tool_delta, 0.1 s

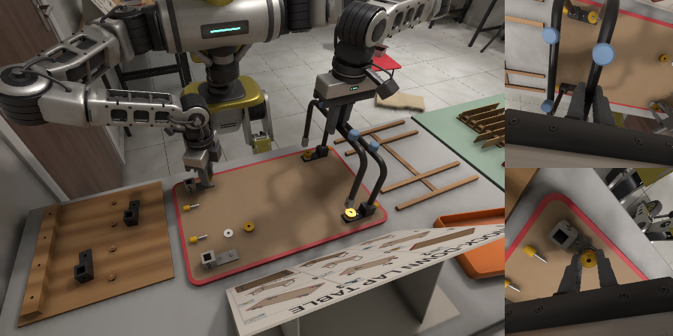R -131 546 495, 0 100 0, 23 0 97, 23. L 175 374 482, 0 100 0, -95 0 -32, 13. Base. Camera 591, -1 72 69, 100 2 0

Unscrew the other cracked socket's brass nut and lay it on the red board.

R499500487500500502477 L500500500500500500487
